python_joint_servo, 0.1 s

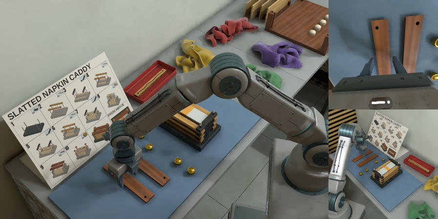R joints -4 48 14 84 -13 49 49, 636 139 38, 0 1 -100, -45 -89 -1, 54. Torso joints 502. Base. Camera 350 760 1091, 17 -66 -73, -97 -24 0
arm.servo_j([-0.076, 0.833, 0.244, 1.473, -0.221, 0.857, 0.859])
arm.gripper.move(0.054)
torso.move(0.502)
base.move(0.000, 0.000, 0.000)

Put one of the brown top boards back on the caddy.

arm.servo_j([-0.078, 0.847, 0.240, 1.477, -0.224, 0.838, 0.860])
